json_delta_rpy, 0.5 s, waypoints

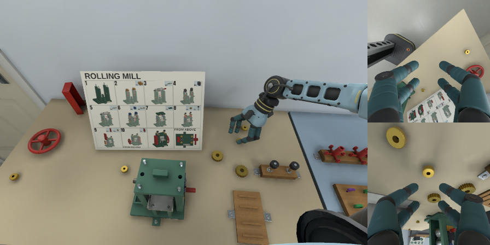R 445 -332 912, -8 44 -90, -99 -17 1, 35, tips 19 -26 131, 19 26 131, -19 26 131, -19 -26 131. L 334 398 1130, 0 0 -100, 87 50 0, 35, tips 18 26 131, 19 -25 131, -19 -26 131, -19 26 131. Base. Camera 126 -21 1485, 60 -17 -78, -28 -96 0

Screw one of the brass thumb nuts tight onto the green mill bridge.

{"right": {"position": {"x": 1.0, "y": -2.8, "z": -36.9}, "rotation": {"roll": -0.2, "pitch": -0.5, "yaw": 0.5}, "thumb": {"thumb_x": -0.7, "thumb_y": -0.1, "thumb_z": -0.7}, "index": {"index_x": 0.0, "index_y": 0.1, "index_z": -0.1}, "middle": {"middle_x": 0.0, "middle_y": 0.1, "middle_z": -0.1}, "ring": {"ring_x": 0.0, "ring_y": -0.1, "ring_z": -0.1}}, "left": {"position": {"x": -0.6, "y": 0.5, "z": 0.0}, "grip": 0.32, "thumb": {"thumb_x": 0.6, "thumb_y": 0.6, "thumb_z": 0.0}, "index": {"index_x": 0.0, "index_y": -0.3, "index_z": -0.2}, "middle": {"middle_x": 0.0, "middle_y": -0.9, "middle_z": -0.1}, "ring": {"ring_x": 0.0, "ring_y": 1.1, "ring_z": -0.2}}, "base": {"forward": -0.2, "left": -0.1, "turn_left": 0.0}}
